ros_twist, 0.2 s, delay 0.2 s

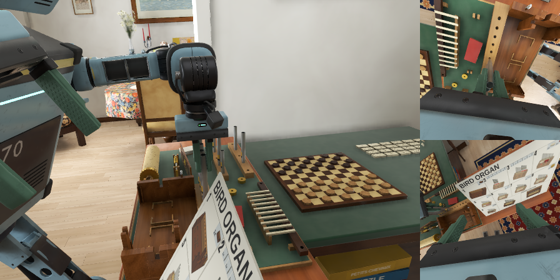R 402 -294 365, 49 11 -87, 3 -99 -11, 110. L 493 48 176, 0 0 -100, -98 -21 0, 14. Base. Camera 561 -511 453, -8 93 -36, 100 7 -5

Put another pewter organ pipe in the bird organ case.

right_twist: {linear: {x: 0.000, y: 0.000, z: 0.000}, angular: {x: 0.00, y: 0.00, z: 0.00}}
right_gripper: {position: 0.110}
left_twist: {linear: {x: 0.002, y: 0.001, z: -0.017}, angular: {x: 0.00, y: 0.00, z: 0.00}}
left_gripper: {position: 0.000}
cmd_vel: {linear: {x: 0.000, y: 0.000}, angular: {z: 0.00}}
